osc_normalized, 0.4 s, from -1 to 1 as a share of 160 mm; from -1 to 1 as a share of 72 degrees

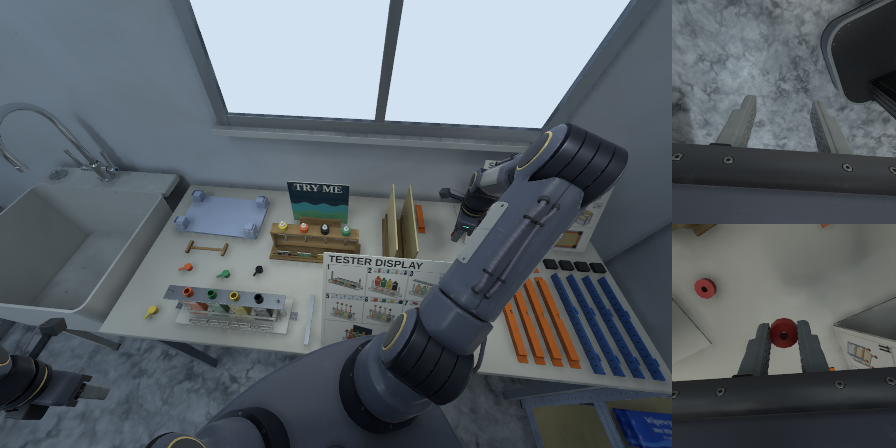R 314 -590 121, 0 -1 -100, 61 -79 0, 25. L 298 401 183, 0 0 -100, -50 -86 0, 52. Base. Head -25 52. Camera 40 -32 799, 56 -26 -79, -42 -91 0

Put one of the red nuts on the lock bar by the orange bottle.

[0.242, 0.387, 0.366, -0.002, 0.000, 0.089, 0.71, 0.001, 0.002, -0.001, 0.000, 0.000, 0.000, 0.05, 0.000, 0.000, 0.000, 0.000, 0.000]
